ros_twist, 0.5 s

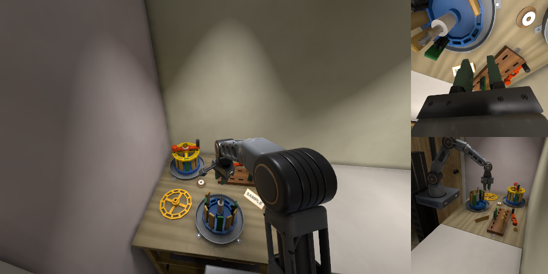R 483 158 203, 0 1 -100, 71 71 1, 28. Base. Camera 27 177 769, 80 10 -59, 12 -99 0

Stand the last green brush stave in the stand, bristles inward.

twist: {linear: {x: 0.134, y: -0.162, z: -0.023}, angular: {x: -0.01, y: 0.01, z: -0.72}}
gripper: {position: 0.028}
cmd_vel: {linear: {x: 0.000, y: 0.000}, angular: {z: 0.000}}
